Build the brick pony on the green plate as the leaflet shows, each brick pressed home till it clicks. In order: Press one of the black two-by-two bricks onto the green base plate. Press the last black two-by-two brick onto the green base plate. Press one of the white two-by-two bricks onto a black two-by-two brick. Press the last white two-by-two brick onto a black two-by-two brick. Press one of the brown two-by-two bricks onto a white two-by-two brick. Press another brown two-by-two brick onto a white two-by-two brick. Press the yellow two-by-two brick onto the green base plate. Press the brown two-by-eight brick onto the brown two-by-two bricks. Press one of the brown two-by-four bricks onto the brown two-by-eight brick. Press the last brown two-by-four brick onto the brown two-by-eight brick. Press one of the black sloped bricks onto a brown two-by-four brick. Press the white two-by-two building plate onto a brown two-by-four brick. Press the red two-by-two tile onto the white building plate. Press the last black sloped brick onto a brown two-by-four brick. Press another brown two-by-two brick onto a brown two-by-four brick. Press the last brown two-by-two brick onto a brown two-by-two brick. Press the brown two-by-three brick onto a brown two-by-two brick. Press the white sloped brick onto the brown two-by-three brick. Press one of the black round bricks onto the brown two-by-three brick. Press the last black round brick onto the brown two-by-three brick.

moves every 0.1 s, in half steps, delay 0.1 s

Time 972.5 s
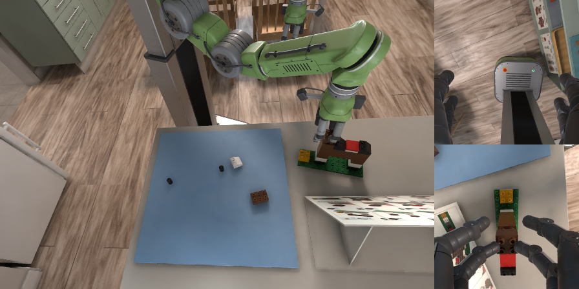C556 R554637346500600500529500596040t519472647i518528647m482518645r482483645e496600391 L554645462500600500457500410126t518574647i518426647m482426647r482574647e497599512

Re500486500
hold
hold
R497500503
R499502504
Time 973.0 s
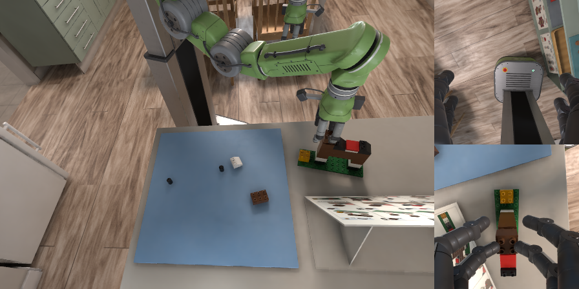C556 R554637346500600500529500596040t519472647i518528647m482518645r482483645e496600391 L554645463500600500457500410126t518574647i518426647m482426647r482574647e497599512

R499504502
R499506502
R498510501
R498516501499500502500
R498526501501500504500
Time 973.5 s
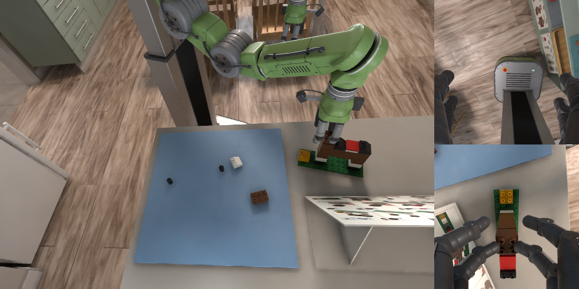C556 R554639346501600500529500596040t519472647i518528647m482518645r482483645e496601391 L554645463500600500457500410126t518574647i518426647m482426647r482574647e497599512

R498532501503500505500
R498528501503500505500
R498526501
R498512501501500502500
R498498501502500501500
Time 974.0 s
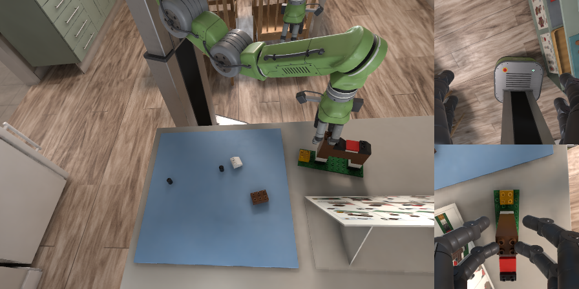C556 R554640347500600499529501596040t519472647i518528647m482518644r482482644e496601391 L554645463500600500457500410126t518574647i518426647m482426647r482574647e497600511

R498496501502500501500
R498496501
hold
hold
hold
